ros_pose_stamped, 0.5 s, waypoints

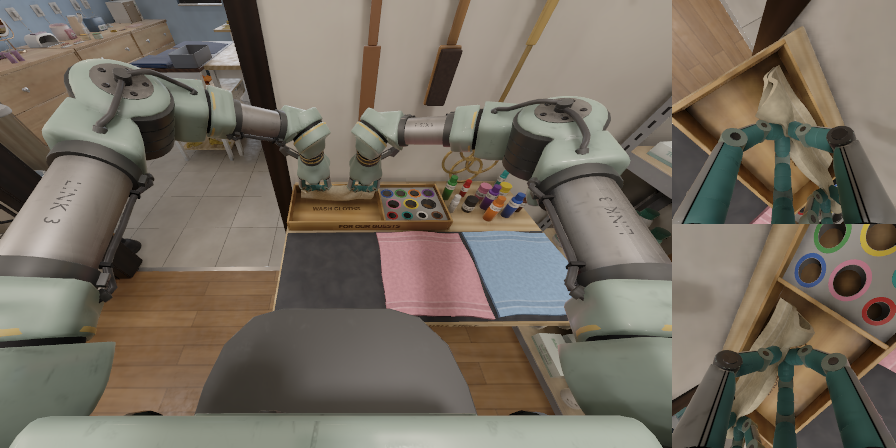R 649 -79 94, 38 0 -93, -93 -1 -38, 1, tips 0 -11 143, 6 6 142, -4 5 141. L 648 59 97, 38 0 -93, 93 0 38, 1, tips 0 12 143, 7 -4 142, -4 -4 141. Base. Head 0 49. Camera 105 0 541, 66 0 -75, 0 -100 0
right_pose: {position: {x: 0.6488, y: -0.0794, z: 0.0936}, orientation: {x: -0.697, y: 0.691, z: -0.135, w: 0.135}}
right_gripper: {position: 0.0011}
right_thumb: {thumb_x: 0.0000, thumb_y: -0.0110, thumb_z: 0.1434}
right_index: {index_x: 0.0057, index_y: 0.0056, index_z: 0.1421}
right_middle: {middle_x: -0.0042, middle_y: 0.0051, middle_z: 0.1410}
left_pose: {position: {x: 0.6481, y: 0.0587, z: 0.0966}, orientation: {x: 0.693, y: 0.695, z: 0.137, w: 0.136}}
left_gripper: {position: 0.0008}
left_thumb: {thumb_x: 0.0000, thumb_y: 0.0120, thumb_z: 0.1435}
left_index: {index_x: 0.0065, index_y: -0.0041, index_z: 0.1423}
left_middle: {middle_x: -0.0036, middle_y: -0.0043, middle_z: 0.1410}
base: {forward: 0.0000, left: 0.0000, turn_left: 0.000}
head: {pan: 0.000, tilt: 0.849}

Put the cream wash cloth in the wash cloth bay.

right_pose: {position: {x: 0.6210, y: -0.0795, z: 0.0667}, orientation: {x: -0.697, y: 0.691, z: -0.135, w: 0.135}}
right_gripper: {position: 0.0181}
right_thumb: {thumb_x: 0.0000, thumb_y: 0.0110, thumb_z: 0.1291}
right_index: {index_x: -0.0177, index_y: -0.0101, index_z: 0.1207}
right_middle: {middle_x: 0.0176, middle_y: -0.0097, middle_z: 0.1221}
left_pose: {position: {x: 0.6204, y: 0.0592, z: 0.0694}, orientation: {x: 0.693, y: 0.695, z: 0.136, w: 0.135}}
left_gripper: {position: 0.0193}
left_thumb: {thumb_x: 0.0000, thumb_y: -0.0100, thumb_z: 0.1295}
left_index: {index_x: -0.0194, index_y: 0.0106, index_z: 0.1202}
left_middle: {middle_x: 0.0184, middle_y: 0.0103, middle_z: 0.1209}
base: {forward: -0.0001, left: 0.0000, turn_left: 0.000}
